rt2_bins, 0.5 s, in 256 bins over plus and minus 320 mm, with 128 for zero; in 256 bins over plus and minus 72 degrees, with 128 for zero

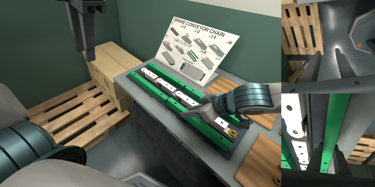R 487 -20 47, 21 47 -86, -91 41 0, 25. L 338 308 345, -5 22 -98, -34 -92 -19, 40. Base. Head 26 48. Camera 125 35 512, 61 29 -74, 43 -90 0

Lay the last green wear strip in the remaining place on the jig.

0 128 128 124 128 128 128 254 128 128 128 128 128 128 176 128 128 128 128 128
